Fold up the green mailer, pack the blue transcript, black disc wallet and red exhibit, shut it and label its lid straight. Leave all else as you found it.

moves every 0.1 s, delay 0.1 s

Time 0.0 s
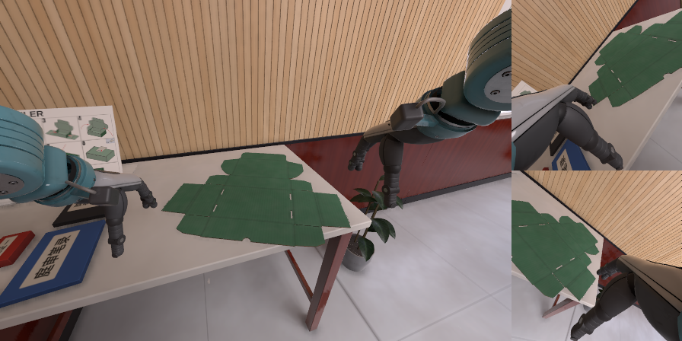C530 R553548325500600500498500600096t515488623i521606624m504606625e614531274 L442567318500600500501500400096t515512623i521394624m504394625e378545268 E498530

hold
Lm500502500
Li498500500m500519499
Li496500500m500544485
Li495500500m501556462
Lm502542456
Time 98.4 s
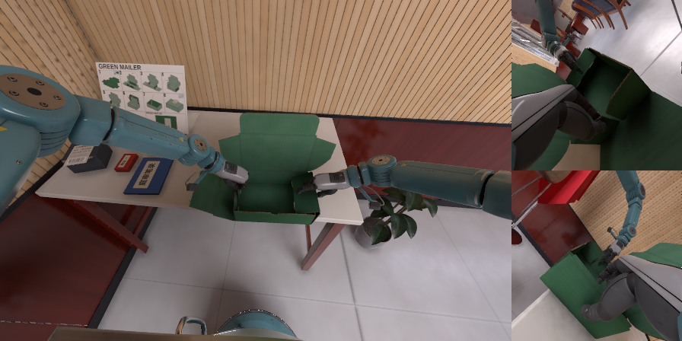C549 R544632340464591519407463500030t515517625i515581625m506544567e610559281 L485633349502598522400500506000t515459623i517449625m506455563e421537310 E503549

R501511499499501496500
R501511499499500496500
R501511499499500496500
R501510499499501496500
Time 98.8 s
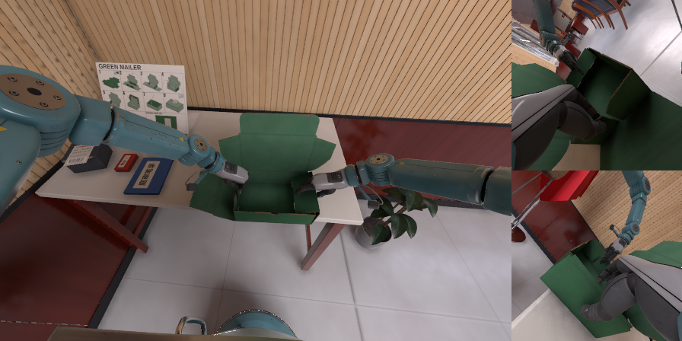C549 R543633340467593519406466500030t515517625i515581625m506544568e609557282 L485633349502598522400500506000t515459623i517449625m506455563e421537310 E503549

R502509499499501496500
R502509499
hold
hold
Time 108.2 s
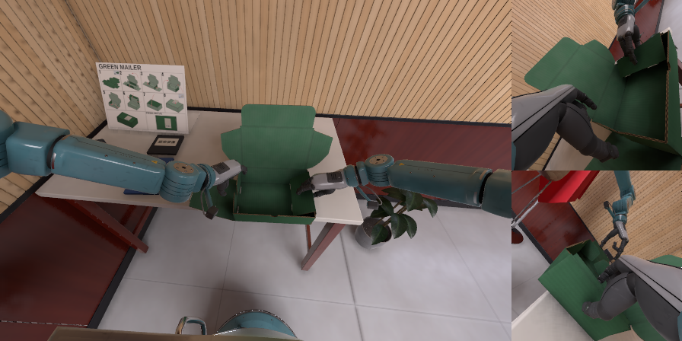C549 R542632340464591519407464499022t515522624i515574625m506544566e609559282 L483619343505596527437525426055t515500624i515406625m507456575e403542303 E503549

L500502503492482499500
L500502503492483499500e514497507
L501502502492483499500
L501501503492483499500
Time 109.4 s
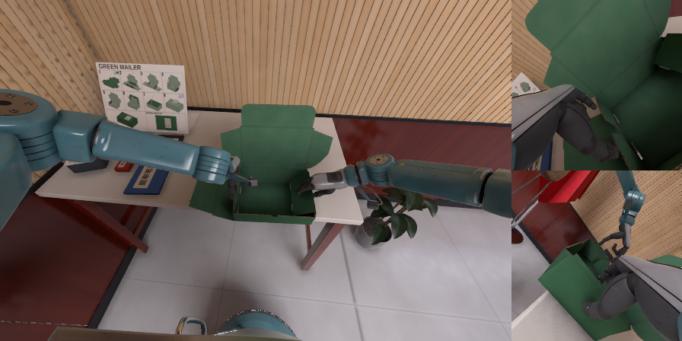C549 R542632340464591519407464499022t515522624i515574625m506544566e609559282 L483620343501600500494500400055t515500624i515406625m507456575e414543308 E503549

L501506502501501500500t500499500i500501500e503500501
L501510503
L501510503
L500509502
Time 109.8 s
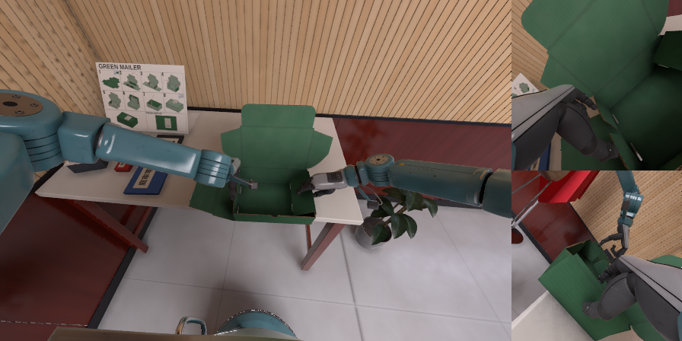C549 R542632340464591519407464499022t515522624i515574625m506544566e609559282 L483623343501600501493501400053t515500624i515407625m507456575e415544308 E503549

L500509502
L500509502t500496500i500503500
L500510501t500493501i500504501m500500499
Lt501486501i501511501m500500497
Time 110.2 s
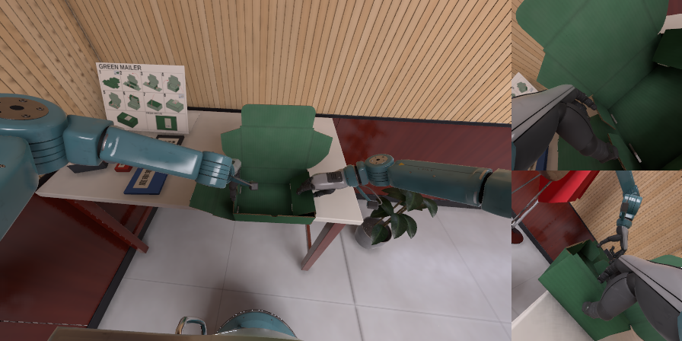C548 R542632340464591519407464499022t515522624i515574625m506544567e609559282 L483624344501600501493501400054t514501624i515407625m507456575e415544308 E503549

L499511500t501480501i501517501
L499512500t502479500i501517500m500500497
Lt502479500i501513499m500500497
L498513502t503475499i501511498m500500497
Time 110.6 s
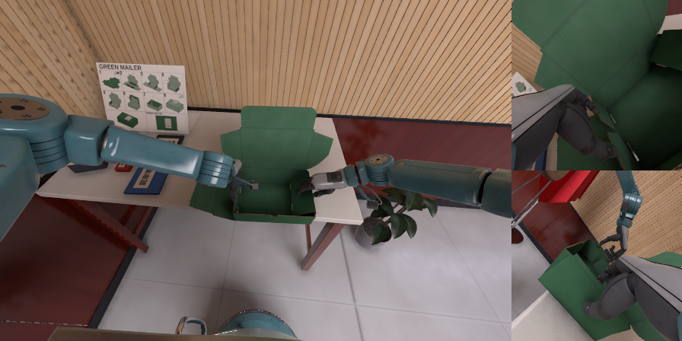C548 R542632340464591519407464499022t515522624i515574625m506544567e609559282 L484624343501600499493499400040t514495624i516423626m507456571e416545309 E503549

L499512501t501486499i500507499m500500497
L500511499t500496499i500501500m500500497
Lt499514501i499488501m500500505
L500504500t499520502i499487501
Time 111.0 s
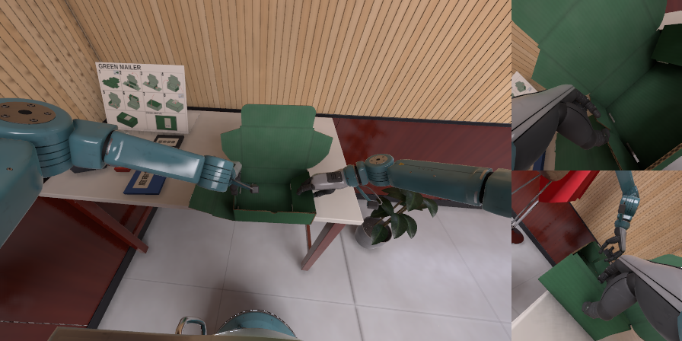C549 R542632340465592519407464499022t515522624i515573625m506544566e609558282 L484626344501600501493501400015t515473623i516430625m507456568e416546308 E503549

Lt499522502
Lt500518500
R501512499 Lt500502500m500500501
L500501502t500496500
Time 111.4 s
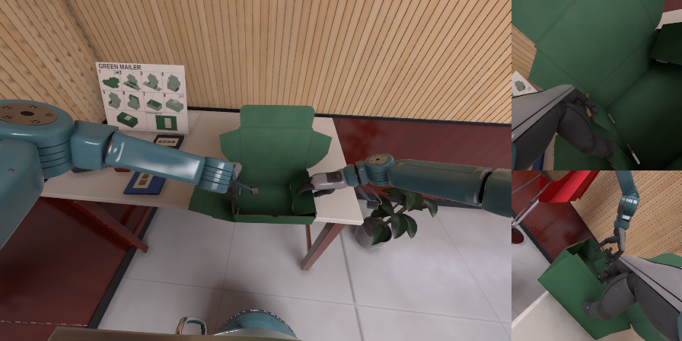C549 R542632340465592519407464499022t515522624i515573625m506545566e609558282 L484627343501600501493501400043t515495624i515418625m507456574e416547308 E503549

Lt500494500
R500501501500500500500 L500501501
hold
Rt500507499i501492499m500499503
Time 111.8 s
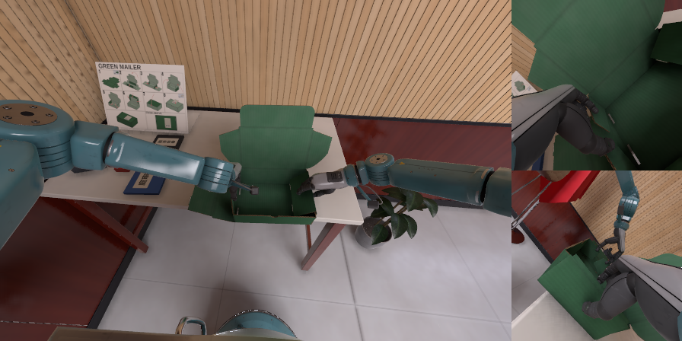C549 R542631340465592519407464499021t515522624i515573625m506544568e609558281 L483627343501600501493501400037t515489624i515418625m507456574e416547308 E503549

Rm500500503
hold
hold
hold
L501500501499500501500
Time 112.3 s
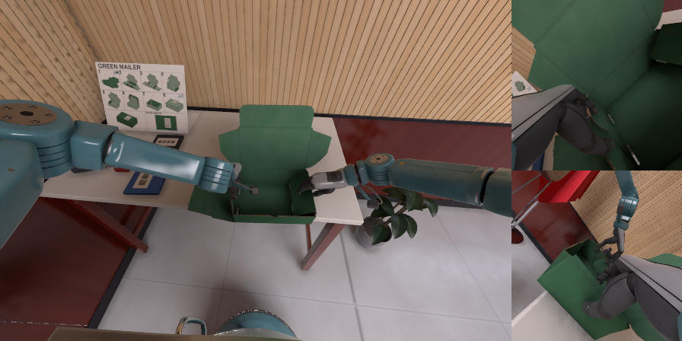C549 R542631340464591519407464499020t515523624i515572626m506543569e609558281 L483627343501600501493501400037t515489624i515418625m507456574e416547308 E503549

hold
hold
hold
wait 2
L499500499
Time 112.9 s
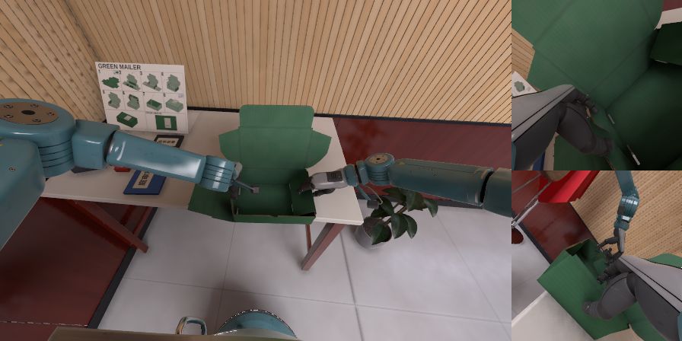C549 R542631340464591519407464499020t515523624i515572626m506544569e609558281 L484627343500600500493500400037t515489624i515418625m507456574e417546308 E503549

hold
L500500499
hold
hold
R500500500500500500500
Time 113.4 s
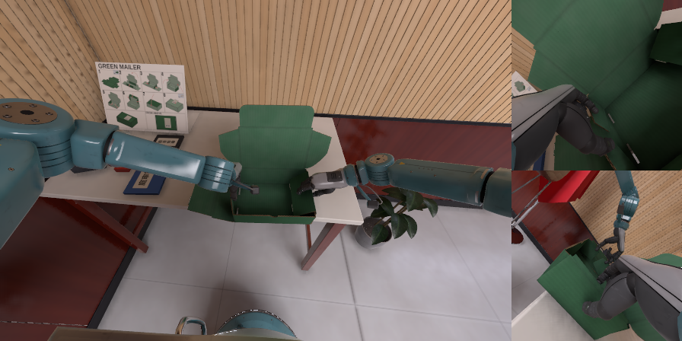C549 R542631340464591519407464499020t515523624i515572626m506544569e609558281 L484627343500600500493500400037t515489624i515418625m507456574e416546308 E503549

hold
hold
hold
hold
Rt500503499i500497499 L500491500t500501500i500498500
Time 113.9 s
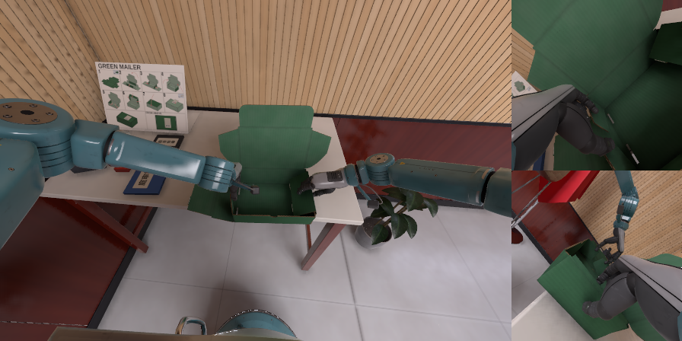C549 R542631340464591519407464499020t515523624i515571626m506544570e610558281 L484627343500600500493500400037t515489624i515418625m507456574e416546308 E503549

Rt500499500i500499500m500500501 L501483500t500503500i500496500
Ri500501500m500500501 L500488500t500508500i500491500
Rt500499500i500501500m500501500 L498497499499499500500t500509500i500491500
Rm500501500 L497500499i500493500
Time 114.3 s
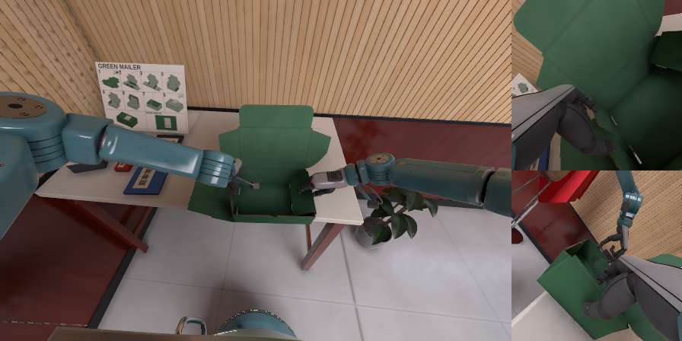C549 R542631340464591519407464499022t515522624i515573626m506543570e610558281 L484622342500600500493500400045t515494624i515412626m507456574e416544308 E503549

Rm500500501 L497500500
Rm500499500 L497501500
L497502499500499500500t500501500
L498501499
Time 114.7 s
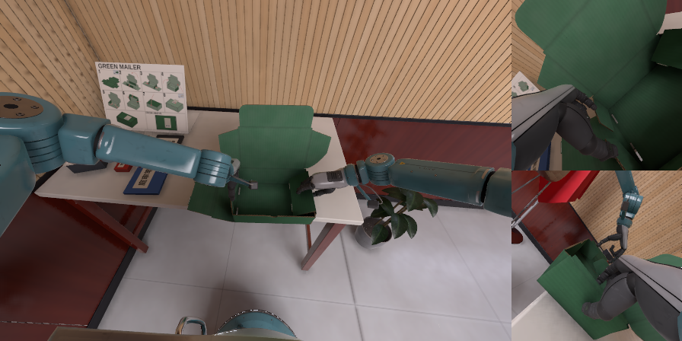C549 R542631340464591519407464499023t515521624i515574625m506544570e610558281 L482622342500600499494499400053t515499624i515407626m507456574e414544307 E503549

hold
Ri501499500
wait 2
Ri500498500m500500501 L499501500
L498502501
L497502501
